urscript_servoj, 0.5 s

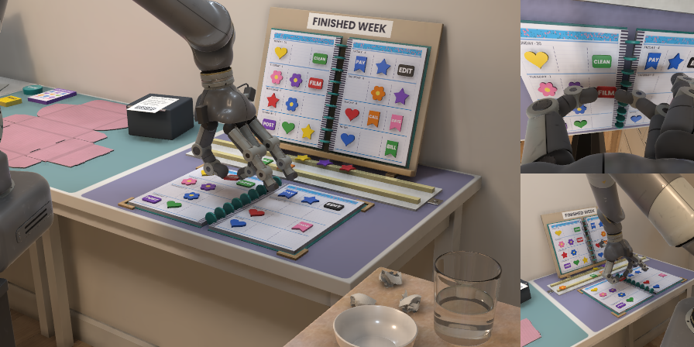R joints -11 39 -59 115 22 52 34, 433 -321 42, -5 -14 -99, -41 -90 15, 26, tips 0 -27 158, 30 111 167, 0 22 160, -30 111 168. Torso joints 724. Base. Camera -916 -667 589, 91 20 -36, 21 -98 -2
servoj([-0.1934, 0.6729, -1.0237, 2.0131, 0.3800, 0.9058, 0.6014])
rq_move(211)
set_thumb([0.000, -0.027, 0.158])
set_index([0.030, 0.111, 0.167])
set_middle([0.000, 0.022, 0.160])
set_ring([-0.030, 0.111, 0.168])
set_torso([0.724])
set_base([0.000, 0.000, 0.0000])

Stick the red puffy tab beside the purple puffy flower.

servoj([-0.1948, 0.6922, -0.9993, 2.0428, 0.4169, 0.8618, 0.6069])
rq_move(236)
set_thumb([0.000, -0.025, 0.157])
set_index([0.030, 0.110, 0.168])
set_middle([0.000, 0.019, 0.159])
